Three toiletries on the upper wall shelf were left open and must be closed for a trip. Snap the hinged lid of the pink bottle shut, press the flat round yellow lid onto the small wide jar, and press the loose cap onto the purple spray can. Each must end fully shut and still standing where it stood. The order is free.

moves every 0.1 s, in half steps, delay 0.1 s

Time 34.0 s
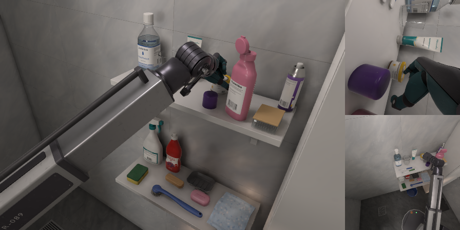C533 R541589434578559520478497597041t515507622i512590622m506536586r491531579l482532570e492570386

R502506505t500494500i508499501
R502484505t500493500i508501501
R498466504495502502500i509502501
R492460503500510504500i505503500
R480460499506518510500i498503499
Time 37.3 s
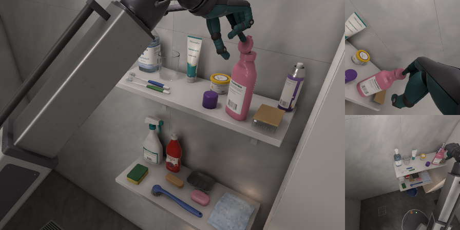C533 R535548397547588498563468571035t515510622i515585623m506536586r491531579l482532570e481528368

R524510515
R520516514
R514520512
R509520509
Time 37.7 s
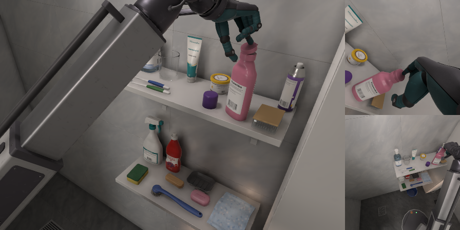C533 R540551400547588498563468571035t515510622i515585623m506536586r491531579l482532570e485531370

R502518505
R496514503
R496510503
hold
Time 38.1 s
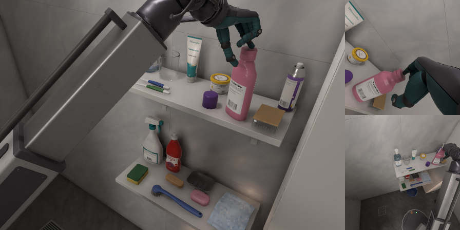C533 R540553400548588499562467571037t515510622i514588622m506536586r491531579l482532570e485534370

hold
R496492503505506503500t500497500i502499500
R494478504512512504500
R487478504519518503500
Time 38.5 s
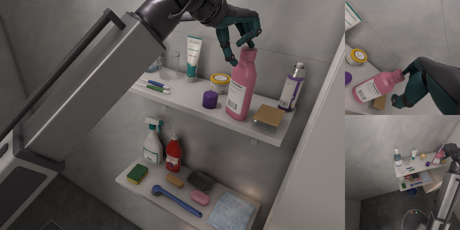C533 R540551400547588501566464566038t515508622i516586622m506536586r491531579l482532570e484533370

R478486507524520501500i500502500
R473496509526522502500
R473506509526522502500
R472516510527522500500
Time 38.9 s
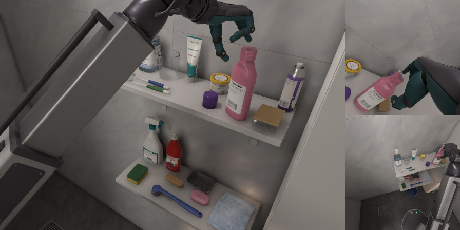C533 R536550401546588509575456549040t515507622i516588622m506536586r491531579l482532570e479534371

R472522510527524500500
R471524512526524502500
R471528512526522502500
R474528511526522502500
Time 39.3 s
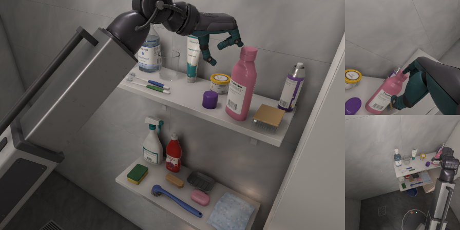C533 R530556404548585521583448522040t515507622i516589622m506536586r491531579l482532570e468544374

R474528511526522502500
R476528512526522502500
R480528512526522502500
R482528513527524505500
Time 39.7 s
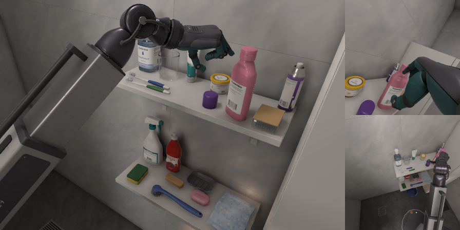C533 R525562406551581529585447497040t515507622i516589622m506536586r491531579l482532570e461553378

R483528511527524505500
R483528511526522502500
R483528511525522504500
R484528514527524505500
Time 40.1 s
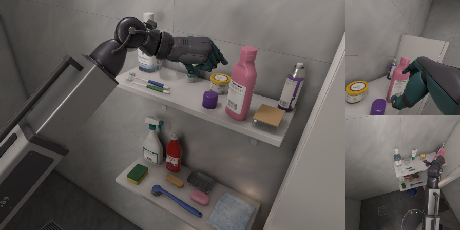C533 R522568409555575536584453471040t515507622i516589622m506536586r491531579l482532570e456560382

R484528514527524505500
R482528513525522504500
R481528511525522504500
R480528512525522504500
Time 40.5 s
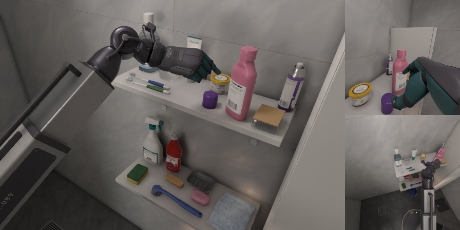C533 R519574411560569541577464448040t515507622i516589622m506536586r491531579l482532570e452567388

R480528512525524504500
R480530512527524505500
R480528512528522503500
R482528513526522502500
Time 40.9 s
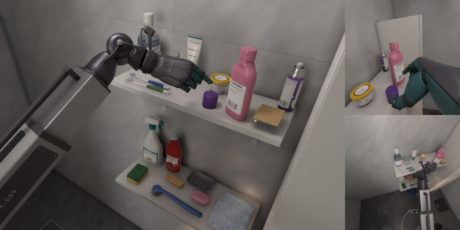C533 R515580413566561544567479429040t515507622i516589622m506536586r491531579l482532570e448572393

R484530514525524504500
R486528513525522504500
R492524512523518503500
R500520509516514504500
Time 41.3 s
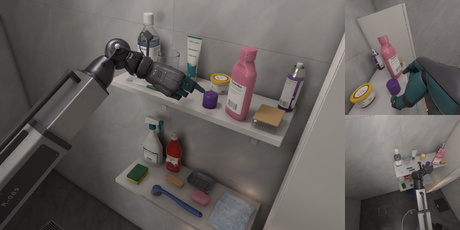C533 R513585415571555544556493417040t515507622i516589622m506536586r491531579l482532570e446575398

R505514507510510503500
R502506505506506501500
hold
hold
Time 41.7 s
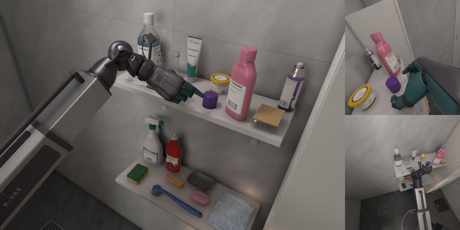C533 R513588416573553543550500414040t515507622i516589622m506536586r491531579l482532570e447577401

hold
R519510503
R539520502
R544522502
R536518505
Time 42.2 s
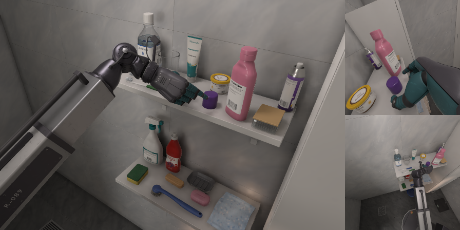C533 R518590416573553543550500414040t515507622i516589622m506536586r491531579l482532570e451579401

R529516513
R526516520
R520514517
R516510508
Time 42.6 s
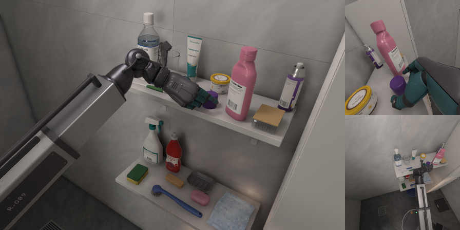C533 R526595418573553543550500414040t515507622i516589622m506536586r491531579l482532570e459583404

hold
hold
Rt500502500i500499500
Rt500505500i500495501
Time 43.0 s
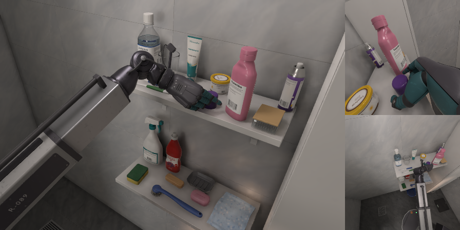C533 R528595419573553543550500414040t515507622i516588622m506536586r491531579l482532570e460583404

Rt500509500i500492501
Rt500510500i500490501
Ri499489500
hold
Rt500499500i500505500
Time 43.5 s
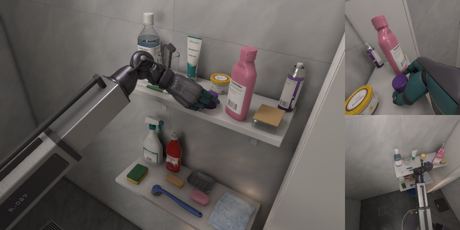C533 R528595419573553543550500414025t515517622i515577623m506536586r491531579l482532570e460583404

R498500504t500500499i501501500m500500499r500500498l501500500
Rt500507498i501493500m500498496r501499496l501499497
Rt501516496i501481498l502499496
Ri501482498m500498496r500499496
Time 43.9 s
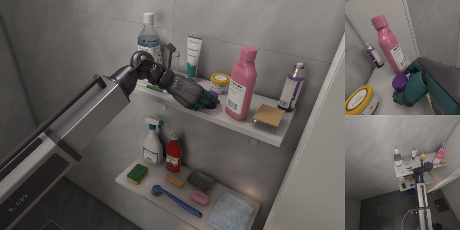C533 R528595419573553543550500414023t515518622i516577623m506535584r491531577l482532568e460583404

Rt501521495i502478496m500498496r500499496l502499496
Rm500498496r500499496l501499496
Ri502480496m500499496r500499496l501499496
Ri502481497m501499496r500499496l501499496
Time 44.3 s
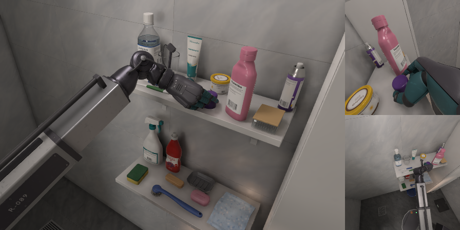C533 R528595419573553543550500414021t515518622i515574623m506533580r492530573l484530563e460583404

Rm501499496r500499496
Rm500499496r500499496l500500498
Rm500499496r500499496
R496496498500494500500
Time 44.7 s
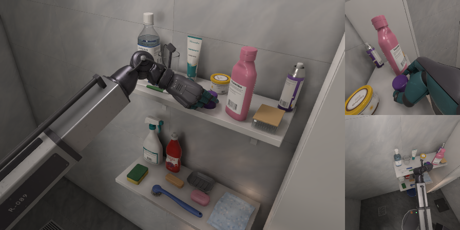C533 R528595419573553543550500414020t515518622i515575623m507532575r492529569l484530559e460583404

R493494492501486498500m500500497r500500496l500501499
R489496483501478498500
R487498478502472496500
R487500478502472496500t502520496m500501498r500500497l500501499
